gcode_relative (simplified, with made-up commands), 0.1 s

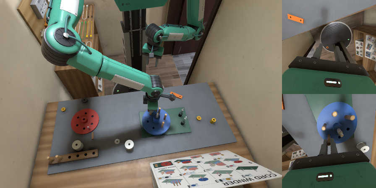R 508 -47 115, 0 0 -100, 97 -25 0, 10. L 245 29 182, 0 0 -100, -55 -83 0, 44. Base. Camera 878 -198 851, -54 14 -83, 24 97 0

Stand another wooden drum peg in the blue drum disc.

T1 G91 G1 X-0.2 Y0.1 Z-2.5 A0.0 B0.0 C0.0 S0.0
